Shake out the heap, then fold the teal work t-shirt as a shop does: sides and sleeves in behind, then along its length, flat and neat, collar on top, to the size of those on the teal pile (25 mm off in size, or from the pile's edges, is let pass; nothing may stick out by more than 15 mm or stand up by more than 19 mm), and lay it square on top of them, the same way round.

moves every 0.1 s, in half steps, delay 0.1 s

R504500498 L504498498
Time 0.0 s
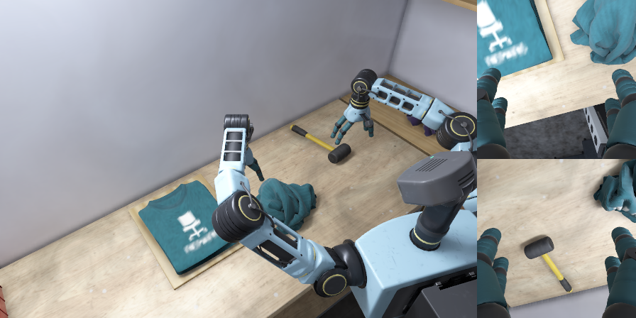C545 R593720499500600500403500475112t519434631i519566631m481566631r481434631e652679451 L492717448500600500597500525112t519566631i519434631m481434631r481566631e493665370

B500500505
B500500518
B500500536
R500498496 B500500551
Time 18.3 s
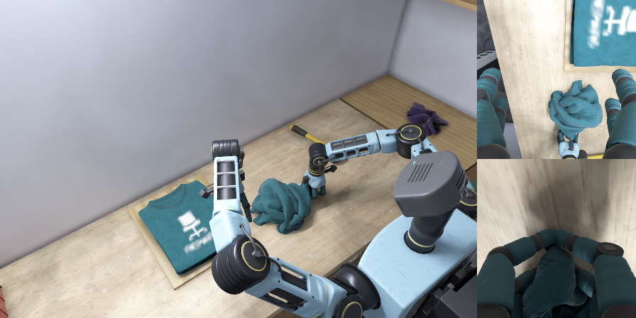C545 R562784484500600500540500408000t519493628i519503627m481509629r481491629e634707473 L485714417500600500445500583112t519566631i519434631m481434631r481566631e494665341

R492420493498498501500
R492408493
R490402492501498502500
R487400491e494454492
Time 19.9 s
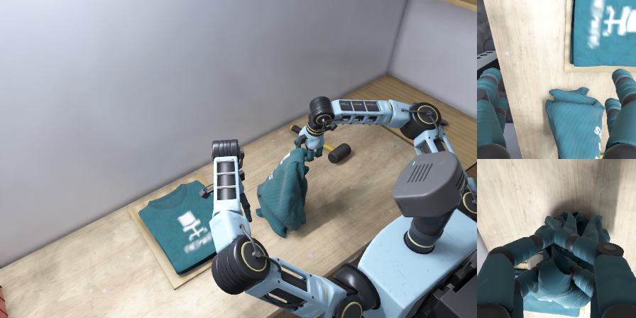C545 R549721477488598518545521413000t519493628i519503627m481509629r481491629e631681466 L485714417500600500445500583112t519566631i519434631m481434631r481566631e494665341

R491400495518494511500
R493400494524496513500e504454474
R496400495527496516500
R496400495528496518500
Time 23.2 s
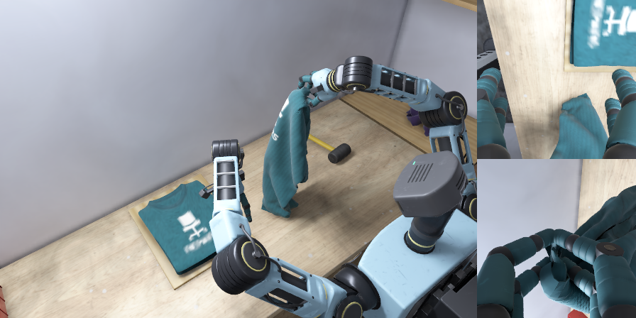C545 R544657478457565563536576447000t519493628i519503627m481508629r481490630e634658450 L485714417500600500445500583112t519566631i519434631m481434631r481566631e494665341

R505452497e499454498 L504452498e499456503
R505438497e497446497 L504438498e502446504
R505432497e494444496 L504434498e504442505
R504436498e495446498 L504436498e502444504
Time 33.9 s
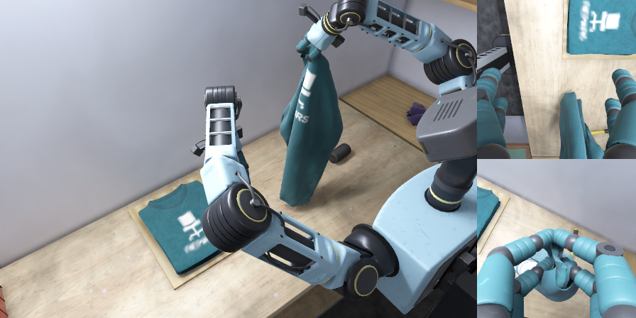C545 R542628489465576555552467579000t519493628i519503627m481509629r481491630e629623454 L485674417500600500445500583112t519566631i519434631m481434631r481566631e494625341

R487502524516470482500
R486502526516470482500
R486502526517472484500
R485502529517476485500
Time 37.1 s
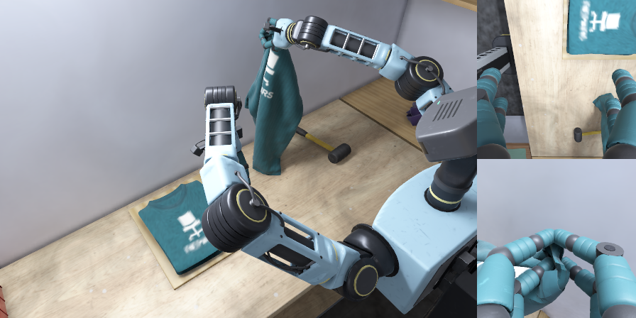C545 R517634526448538577523420555000t519493628i519503627m481509630r481491630e614637457 L485674417500600500445500583112t519566631i519434631m481434631r481566631e494625341

hold
hold
hold
hold
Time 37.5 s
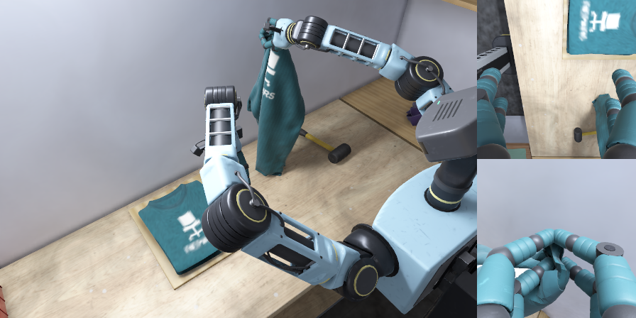C545 R517634526448538577523420555000t519493628i519503627m481509630r481491630e614637457 L485674417500600500445500583112t519566631i519434631m481434631r481566631e494625341

hold
hold
hold
hold
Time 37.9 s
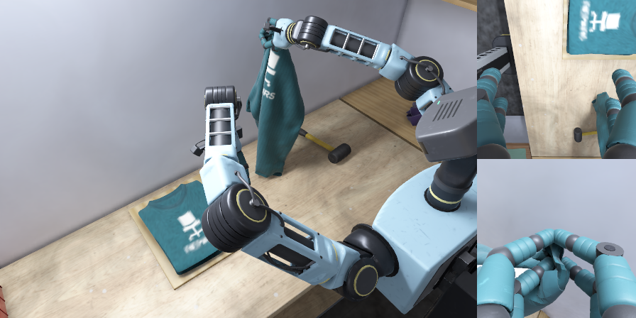C545 R517634526448538577523420555000t519493628i519503627m481509630r481491630e614637457 L485674417500600500445500583112t519566631i519434631m481434631r481566631e494625341

hold
hold
hold
hold
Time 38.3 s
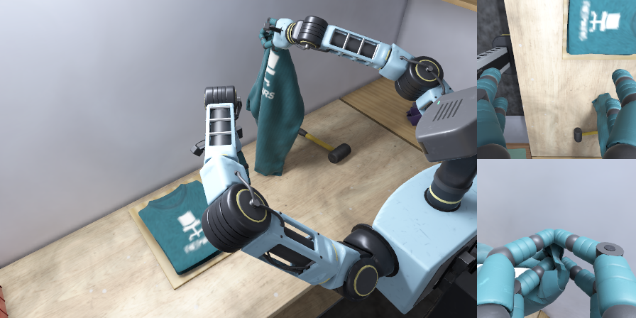C545 R517634526448538577523420555000t519493628i519503627m481509630r481491630e614637457 L485674417500600500445500583112t519566631i519434631m481434631r481566631e494625341

hold
hold
hold
hold
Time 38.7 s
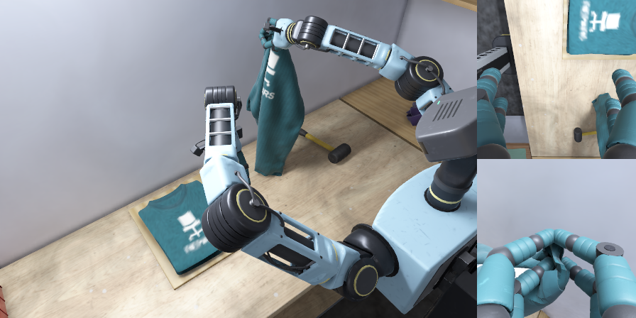C545 R517634526448538577523420555000t519493628i519503627m481509630r481491630e614637457 L485674417500600500445500583112t519566631i519434631m481434631r481566631e494625341

hold
hold
hold
hold
hold
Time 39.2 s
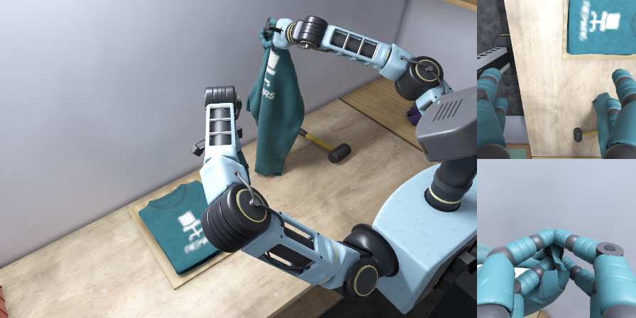C545 R517634526448538577523420555000t519493628i519503627m481509630r481491630e614637457 L485674417500600500445500583112t519566631i519434631m481434631r481566631e494625341

hold
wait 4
R505502497 L504500498
R505506497502500499500
R505514497 L504502498
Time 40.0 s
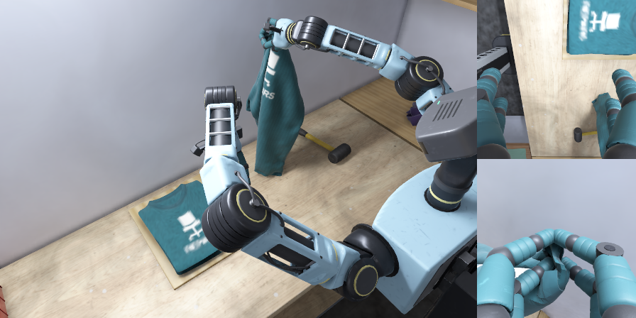C545 R517635526448538577523420555000t519493628i519503627m481509630r481491630e614637457 L485674417500600500445500583112t519566631i519434631m481434631r481566631e494625341

R504522498 L504502498
R504532498501498497500 L505504497
R506540499 L506506499
R505550497500498496500 L506508499
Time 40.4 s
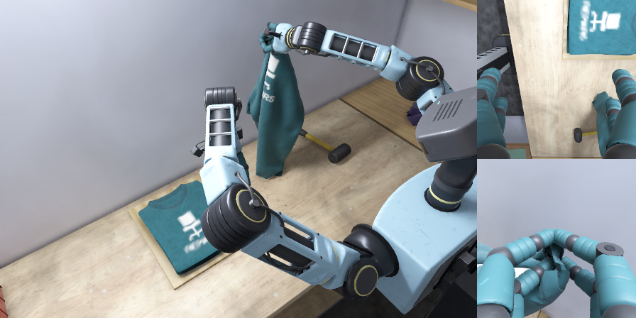C545 R517639526448537577522419554000t519493628i519503627m481509630r481491630e615638458 L485675417500600500445500583112t519566631i519434631m481434631r481566631e494625341

R505558497500498496500 L506510499
R506568499501498493500 L506512499
R506576499501498493500e508518514 L506512499
R505582497501498493500 L506514499
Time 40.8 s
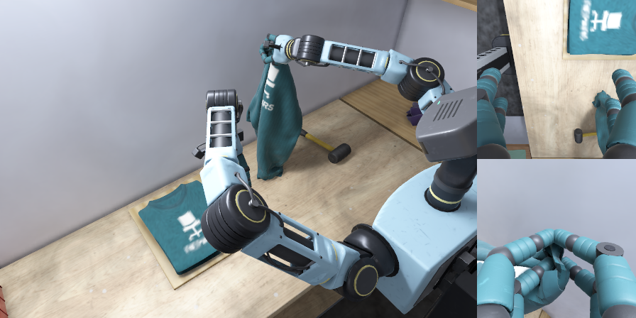C545 R517649526449539577520418554000t519493628i519503627m481509630r481491630e618640461 L485677417500600500445500583112t519566631i519434631m481434631r481566631e494626341

R505586497501498493500 L506514499
R505588497500498491500 L506516499
R505586497498496490500 L509516500
R507584492494496487500 L509516500
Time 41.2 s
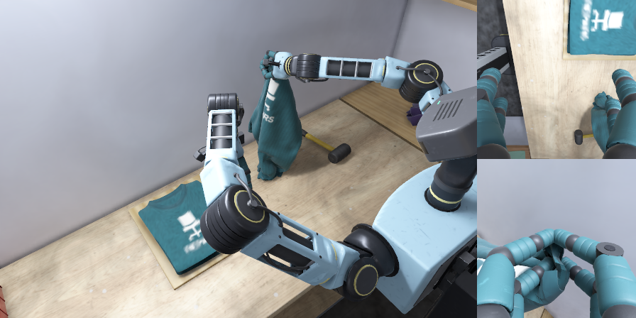C545 R517664526449541576515417554000t519493628i519503627m481509630r481491630e619643463 L486679417500600500445500583112t519566631i519434631m481434631r481566631e494626341

R513582485491494484500 L508514498
R520582476489494481500 L506514499
R524580467487494482500 L506514499
R530578460486494480500 L508516498
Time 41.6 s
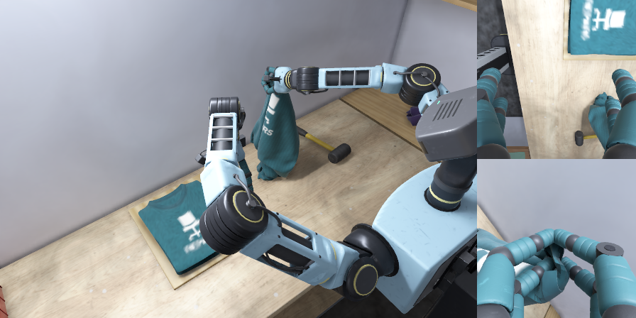C545 R519678524451549572506419559000t519493628i519503627m481509630r481491630e620647465 L487682418500600500445500583112t519566631i519434631m481434631r481566631e493627341

R535578456486494480500 L508516498
R537576450486494480500 L509516500
R538574449487494482500 L507516501
R539574447487494482500 L507516501
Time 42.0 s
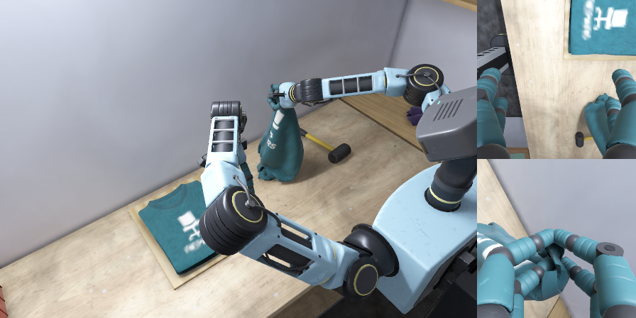C545 R524692516454559567496424565000t519493628i519503627m481509629r481491630e624649467 L488685418500600500445500583112t519566631i519434631m481434631r481566631e493627341

R539572447486494480500 L506516499
R539572447486494480500 L506514499
R538570448486494480500e506508504 L506514499
R537570450485494483500e506508504 L506516499
